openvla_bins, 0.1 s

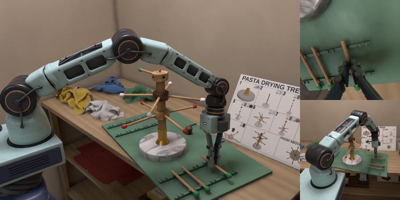R 234 227 1125, 0 98 19, 87 -10 49, 8. Base. Camera 700, -5 -92 -38

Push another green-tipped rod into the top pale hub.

127 110 122 128 116 122 0 128 128 128
